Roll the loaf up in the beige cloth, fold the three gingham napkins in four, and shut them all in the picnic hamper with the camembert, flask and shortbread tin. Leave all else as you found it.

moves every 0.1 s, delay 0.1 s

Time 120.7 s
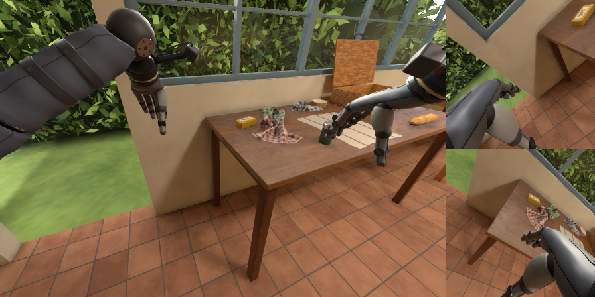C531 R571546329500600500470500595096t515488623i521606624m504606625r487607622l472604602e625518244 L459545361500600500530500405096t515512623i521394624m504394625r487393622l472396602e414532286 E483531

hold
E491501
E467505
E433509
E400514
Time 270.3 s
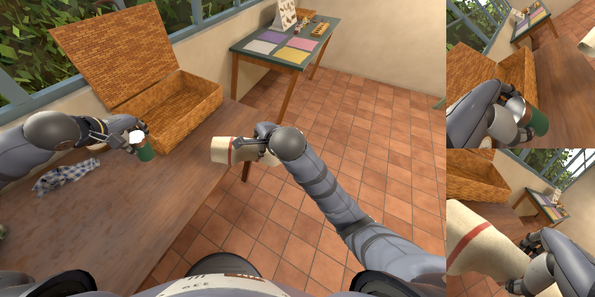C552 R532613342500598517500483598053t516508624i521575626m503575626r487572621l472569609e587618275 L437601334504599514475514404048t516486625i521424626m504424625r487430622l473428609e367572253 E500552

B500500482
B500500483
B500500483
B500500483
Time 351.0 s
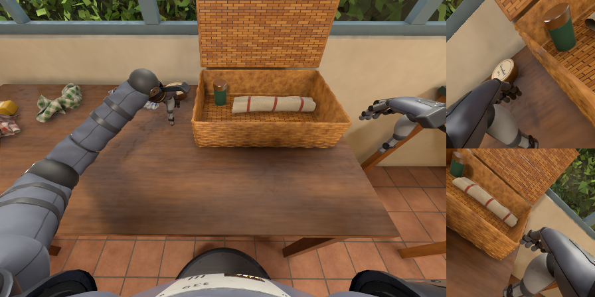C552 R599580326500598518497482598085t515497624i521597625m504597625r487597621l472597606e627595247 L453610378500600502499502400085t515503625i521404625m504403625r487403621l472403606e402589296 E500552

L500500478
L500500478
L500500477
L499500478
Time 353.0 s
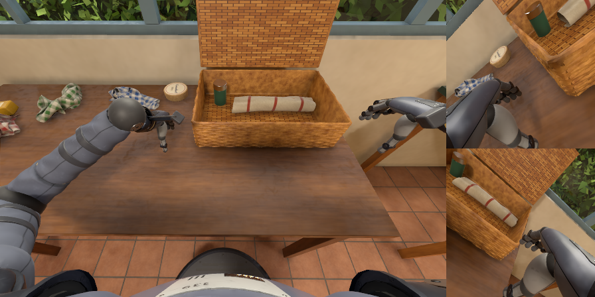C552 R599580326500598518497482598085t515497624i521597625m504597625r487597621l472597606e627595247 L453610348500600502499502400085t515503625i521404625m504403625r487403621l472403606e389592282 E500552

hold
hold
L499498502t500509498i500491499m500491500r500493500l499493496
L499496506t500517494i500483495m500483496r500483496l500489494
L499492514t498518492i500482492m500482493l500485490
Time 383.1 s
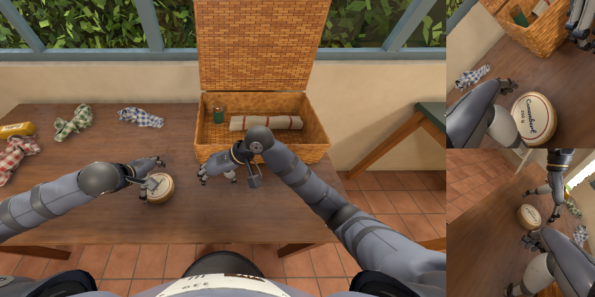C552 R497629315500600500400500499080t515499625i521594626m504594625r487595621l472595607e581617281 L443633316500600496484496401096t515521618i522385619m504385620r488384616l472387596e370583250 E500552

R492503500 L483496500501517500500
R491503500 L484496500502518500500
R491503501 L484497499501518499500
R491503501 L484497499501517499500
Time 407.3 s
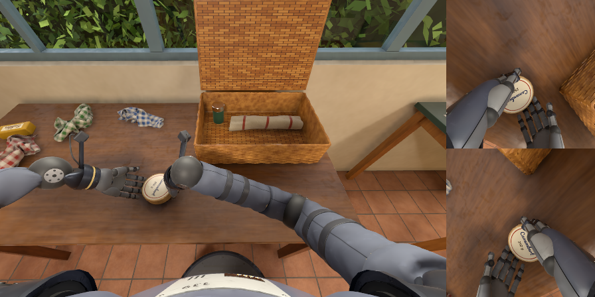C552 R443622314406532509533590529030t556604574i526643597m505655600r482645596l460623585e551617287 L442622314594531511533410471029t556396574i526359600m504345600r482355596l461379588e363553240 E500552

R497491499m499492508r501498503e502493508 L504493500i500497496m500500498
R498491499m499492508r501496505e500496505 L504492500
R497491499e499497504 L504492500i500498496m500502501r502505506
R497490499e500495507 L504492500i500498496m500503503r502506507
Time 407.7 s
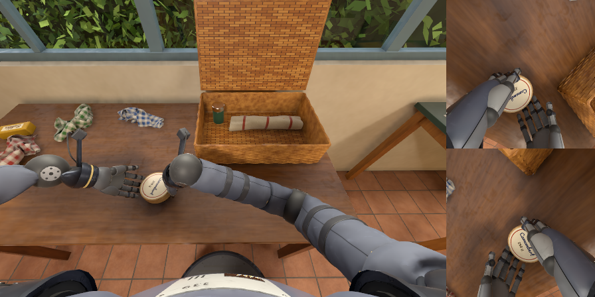C552 R443619314406531509533590529029t556604574i526643597m505653602r482645598l460623585e551614289 L442619314595531510533410471030t556396574i527358599m504344597r482353595l461379588e363550240 E500552

R497492498r501497503e501495506 L504492500i500498496m500503504
R497494498e500497503 L504494500i500498496m501503505r502507508
R497495499 L504496500i500498496
Rr501498503 Li500498495m501504505r502508509
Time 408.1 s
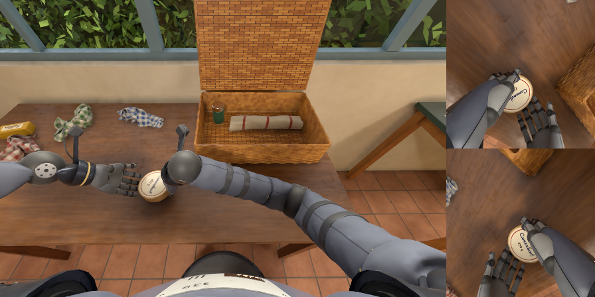C552 R443616314406532509533590529029t556604574i526643597m505653602r482644598l460623585e551612292 L442616314594531510533410471030t556396574i527357598m504345597r482353595l461379588e363547240 E500552

L504498500i500498494m500504505
Rm499493508 Li500499498m500504506r502508509
Rr501498502 Li500501502m500504506
Li500501502r502508508
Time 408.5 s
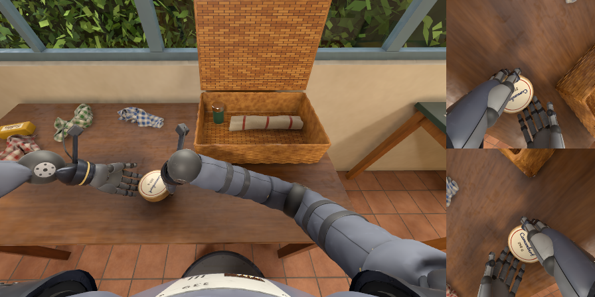C552 R443616314406532509533590530030t556604574i526643597m505654601r482645597l460623585e551612292 L442616314594531510533410471031t556396574i527355593m504345599r482354597l461379588e363547240 E500552

Li500501502m500504506
Rm498493508r500497503 Lm500505506
Lm500505506
Rm499492509r500496504 Lm500504505
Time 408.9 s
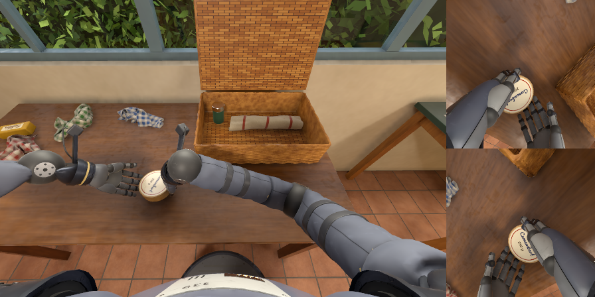C552 R443616314406532509533590530030t556604574i526643597m504655601r483646597l460623585e551612292 L442616314594531510533410471031t556396574i527356596m504345601r482356598l461379588e363547240 E500552

Rm499491509r501496504 Lm500505505r502506506
Lm500506506
Rr501496504 Lr502505506e499509497
Rr501496505
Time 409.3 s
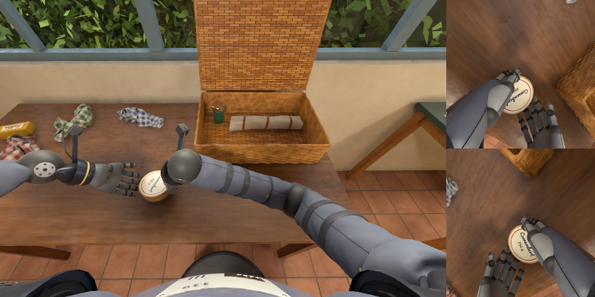C552 R443616314406532509533590530030t556604574i526643597m504654601r482645597l460623585e551612292 L442616314594532510533410471030t556396574i527356596m504346601r482356599l460379588e363546240 E500552

Rr501496505 Lr502505505
Lr502505505e499508499
Rm500492508r501497504
L505499500
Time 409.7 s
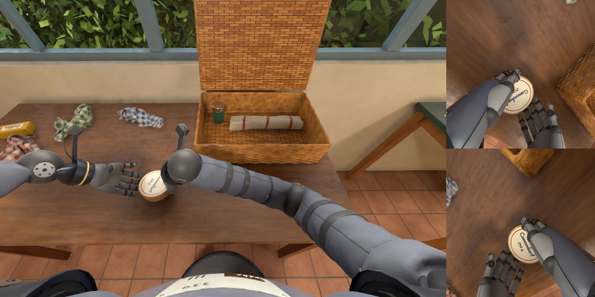C552 R443616314406532509533590529030t556604574i526643597m504653602r482644598l460623585e551612292 L442616314594532510533410471030t556396574i527356596m505346601r482356598l460379587e363548239 E500552

Rr501497503e500502498 Le500508499
Rr501498502 Lm500505506r502504505
Rr501498502
Rr501497503 Lr502504505
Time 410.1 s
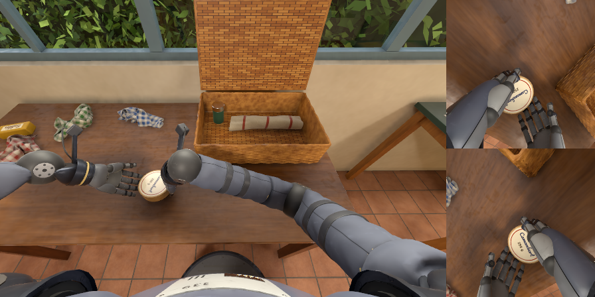C552 R443616314406532509533590529030t556604574i526643597m504653602r482645598l460623585e551612292 L442616314594532511533410471030t556396574i527356596m505346601r483355598l460379587e363550238 E500552

Lr502505505
Rm499492509 Lm499506506r502506506e499504501
hold
Re500502498 Lm499506506r501504504l500500499e500507499
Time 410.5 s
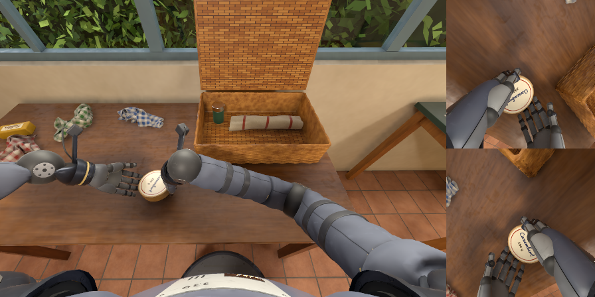C552 R443616314406532509533590529030t556604574i526643597m504654601r482645597l460623585e551612293 L442616314594532510533410471030t556396574i527356596m505346601r483356598l460378587e363550238 E500552

Lm499506507
Rm499492508
Lr501504504l500500499
Ll499497496
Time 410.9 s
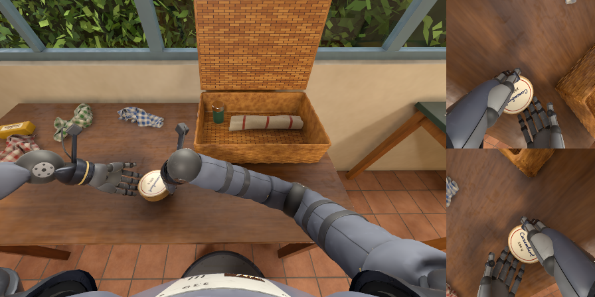C552 R443616314406532509533590529030t556604574i526643597m504654602r482645598l460623585e551612293 L442615314594531511533410471031t556396574i527356596m504346601r482355598l461380589e363551238 E500552

Lm499506506
Le501502502
Lm500506507r502503503e501502502
Lm500507507e501502502
Le501501502
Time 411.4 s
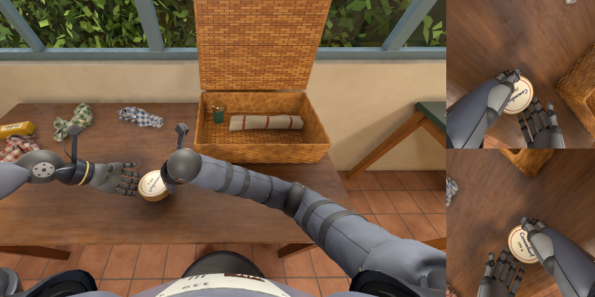C552 R443616314406532509533590529030t556604574i526643597m504653602r482645598l460623585e551612293 L442616314594531511533410471031t556396574i527356596m504345601r482355597l460380589e363551238 E500552

Lr502504504e501501502
Rr501498503 Lm500507508r502504505e501501502
Lr502503504e501502502
Lr502504505e501502502
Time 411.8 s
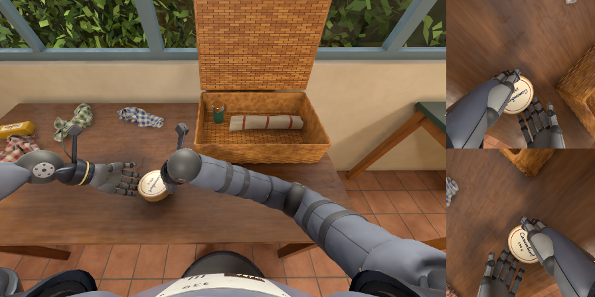C552 R443616314406532509533590529030t556604574i526643597m504654602r482645598l460623585e551612293 L442616314594532511533410471030t556396574i527356596m504346601r483356597l460380589e363552238 E500552

Rr501498502 Lm499508508r501504504e501502502
Le501501502
Lm499508508e501501502
Rm500491509r501497503 Le501502502
Le501502502
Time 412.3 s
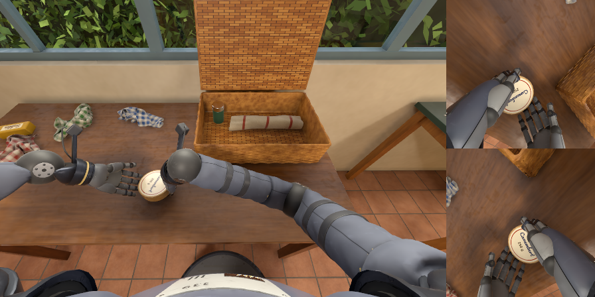C552 R443616314406532509533590529030t556604574i526643597m504654601r482645597l460623585e551612293 L442616314594532511533410471030t556396574i527356596m504347602r482356598l460380588e363552238 E500552

Le501502502
Le501501502
Lr502503503e501501502
Rm499492509
hold
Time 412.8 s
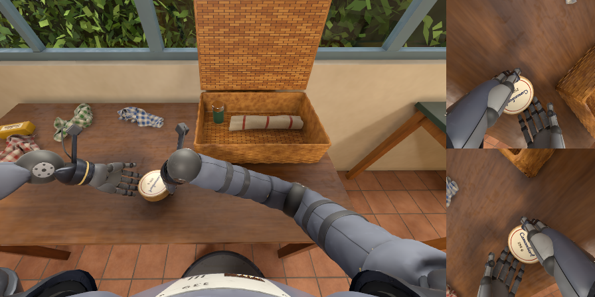C552 R443616314406532509533590529030t556604574i526643597m505653602r482645598l460623585e551612293 L442616314594532511533410471030t556396574i527356596m504347602r482356598l460380588e363552238 E500552

Lr501503504
Rm499492508
R498499498m499493507 L507499499r501502503
R501499498m499492508e501507492 L509499499
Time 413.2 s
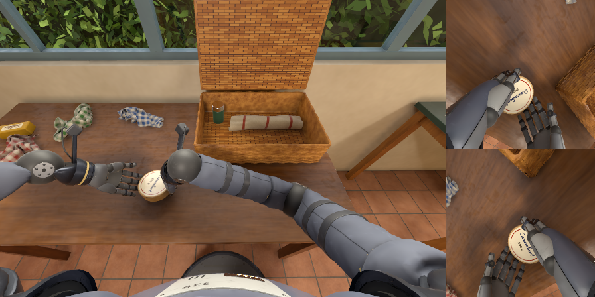C552 R443616314406532509533590529030t556604574i526643597m504654602r482645597l460623585e551612293 L442616314594532511533410471030t556396574i527356596m504347602r482356598l460380588e363552238 E500552

R505498498m499491509e502512487 L514499500
R509498498r501498503e506511488 L518499500m500508509r502501502
R513498499 L521499500
R516499500 L524499500r501501501
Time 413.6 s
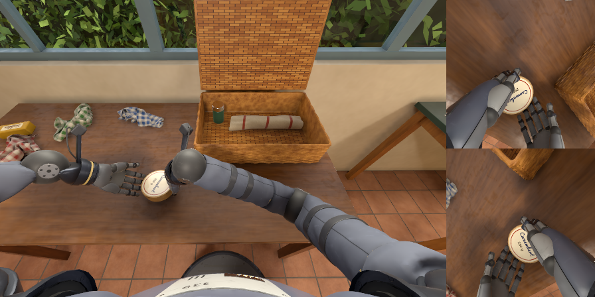C552 R447616314406532509533590529030t556604574i526643597m504654602r482645597l460623585e552615289 L445616314594532511533410471030t556396574i527356596m504346601r482355597l460380588e363553240 E500552

R517499499 L526499499m499508509r501502503
R518499499 L526499499m499509509
R518498499m500491509 L526499499r501501501
R517498499 L526499500r501502502
